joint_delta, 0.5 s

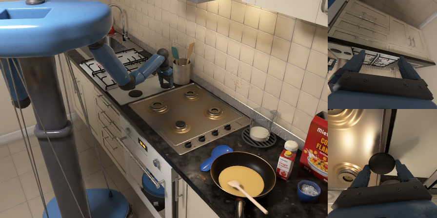R joints 44 23 85 1 -100 -1, 458 -572 63, 11 -9 -99, 67 74 1, 71. L joints 20 2 132 36 -110 -48, 464 223 198, 45 -42 -79, 73 68 5, 94. Torso joints 789. Base. Camera -1376 -499 1066, 84 -2 -55, -4 -100 -2

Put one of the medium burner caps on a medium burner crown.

R606598341496563504490 B500500500
